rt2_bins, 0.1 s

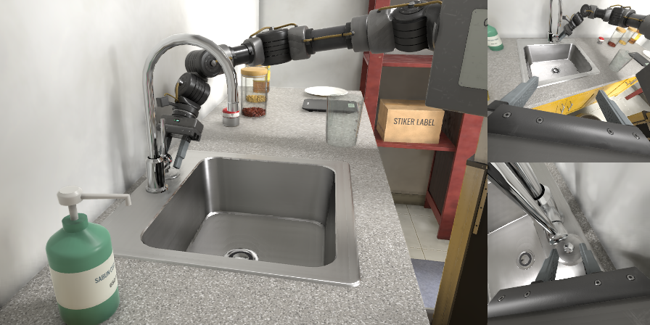R 615 -615 204, 58 21 -79, 34 -94 -1, 40. L 452 81 457, 7 -88 -47, -100 -8 -1, 110. Camera 1154 206 598, -65 -66 -38, -71 70 0

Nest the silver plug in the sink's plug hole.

0 130 128 127 128 128 128 162 128 128 128 128 128 128 0
